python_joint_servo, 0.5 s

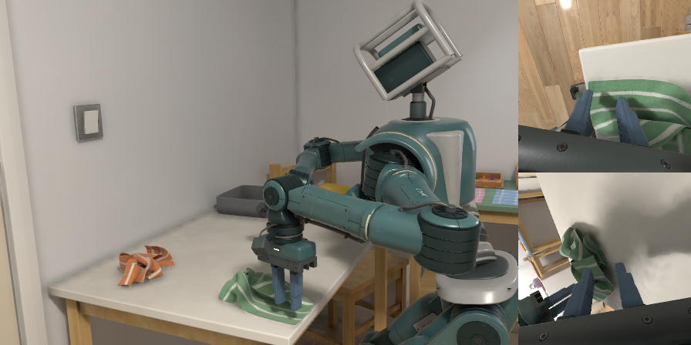R joints 85 3 -96 105 -113 38 -68, 314 228 831, 1 76 -66, -1 -66 -76, 29. L joints 101 121 -97 140 -92 97 -92, 194 425 821, -1 0 -100, 93 -36 -1, 32. Torso joints 252. Base. Camera -162 1244 1237, 44 -88 -19, -90 -44 -4
right.servo_j([1.480, 0.049, -1.684, 1.831, -1.975, 0.659, -1.183])
right.gripper.move(0.029)
left.servo_j([1.766, 2.119, -1.691, 2.452, -1.598, 1.692, -1.601])
left.gripper.move(0.032)
torso.move(0.252)
base.move(0.000, 0.000, 0.000)

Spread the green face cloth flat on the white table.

right.servo_j([1.451, 0.015, -1.692, 1.794, -2.019, 0.641, -1.172])
left.servo_j([1.745, 2.141, -1.729, 2.458, -1.636, 1.650, -1.606])
